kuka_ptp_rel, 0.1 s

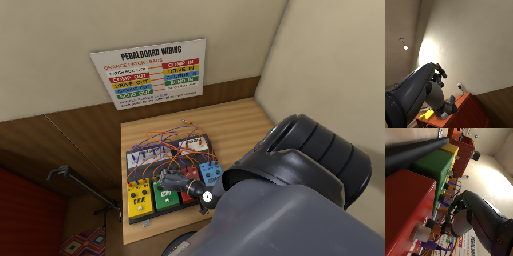R joints 7 52 -79 113 -71 -60 39, 379 -196 93, 84 -41 -36, 46 89 6, 3, tips 19 33 105, 18 59 108, 7 44 75, -10 40 66, -21 39 60. L joints -1 65 -13 139 153 49 -97, 521 287 438, 86 0 -50, -50 0 -86, 33, tips 15 -13 110, 15 -80 110, 7 -43 74, -10 -40 66, -21 -39 60. Torso joints 865. Base. Head -46 52. Camera 102 -52 749, 43 -45 -79, -72 -69 0

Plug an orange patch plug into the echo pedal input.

R: GRIP(8.4)
L: GRIP(34.0)
